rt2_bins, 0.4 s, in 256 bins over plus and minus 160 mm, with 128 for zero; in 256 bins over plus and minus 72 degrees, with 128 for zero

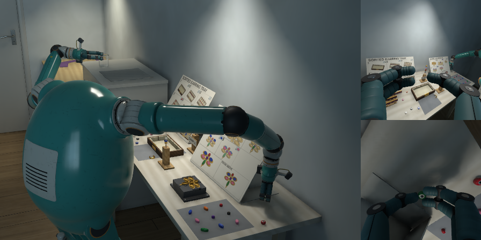R 375 -570 34, 2 4 -100, -95 -31 -3, 6, tips 0 -13 129, 12 12 130, -12 9 130. L 471 410 436, 47 -88 -8, -88 -47 11, 21, tips 0 20 129, 12 -18 130, -12 -18 130. Base. Camera -928 -1115 846, 76 56 -34, 60 -80 2

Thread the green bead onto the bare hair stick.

0 90 133 171 111 112 129 247 128 128 128 128 128 128 128 128 128 128 128 128 128 128 128 213 128 128 128 128 128 128 128 128 128 128 128 128
